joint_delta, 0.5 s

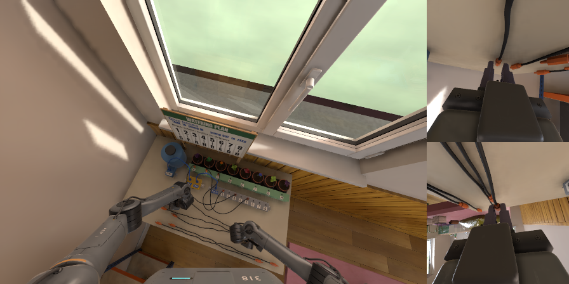R joints -13 23 -54 80 -41 -99 30, 40 -250 53, -25 -65 -72, 94 -35 0, 12. L joints 25 16 -88 52 -69 -74 47, 243 297 28, 2 71 -71, -100 3 0, 20. Torso joints 767. Base. Head 0 66. Camera 219 0 1017, 41 0 -91, 0 -100 0

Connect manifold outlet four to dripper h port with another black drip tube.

R500500500500500500500488 L499474487450528501477480 B500500500
